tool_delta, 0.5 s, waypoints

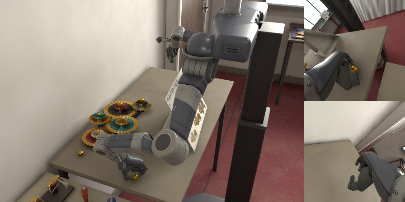R 112 733 1742, 0 100 -1, -16 1 99, 22, tips 17 21 106, 17 73 107, 7 43 74, -10 40 66, -21 39 60. L -69 922 941, 0 100 0, -89 0 -46, 11, tips 17 -28 107, 18 -64 109, 6 -43 64, -10 -41 57, -22 -40 52. Base. Camera 1735, 0 50 86, 100 0 0

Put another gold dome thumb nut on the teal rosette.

R500500500t500500500i500500500m500501499r500500500l500500500 L417500467500500462489t500494497i501509496m500498498r499499499l500499499 B500500500
